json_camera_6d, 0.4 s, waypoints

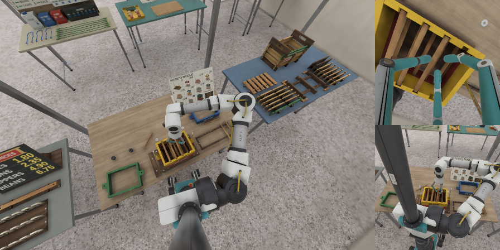R -75 113 898, -1 43 90, 90 -39 19, 28, tips 0 -21 200, 18 11 200, -18 10 200. Base. Camera 1053, 0 -44 -90
{"arm": {"position": [-0.075, 0.113, 0.898], "rotation": [-0.437, -0.814, 0.382, 0.899, -0.393, 0.192], "gripper": 0.028, "thumb": [0.000, -0.021, 0.200], "index": [0.018, 0.011, 0.200], "middle": [-0.018, 0.010, 0.200]}, "base": [0.000, 0.000, 0.000]}

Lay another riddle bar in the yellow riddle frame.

{"arm": {"position": [-0.028, 0.035, 0.934], "rotation": [-0.437, -0.812, 0.386, 0.899, -0.395, 0.187], "gripper": 0.028, "thumb": [0.000, -0.021, 0.200], "index": [0.018, 0.011, 0.200], "middle": [-0.017, 0.011, 0.199]}, "base": [0.000, 0.000, 0.000]}
